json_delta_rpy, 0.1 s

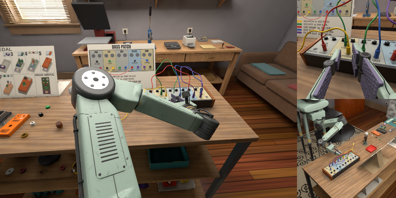R 773 -151 943, 94 26 -22, 26 -97 -4, 23. Base. Head -4 36. Camera 243 -6 1335, 81 -6 -59, -7 -100 0

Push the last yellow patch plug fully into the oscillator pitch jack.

{"arm": {"position": {"x": -5.0, "y": 4.7, "z": -0.5}, "rotation": {"roll": 1.1, "pitch": 5.2, "yaw": -2.6}}}
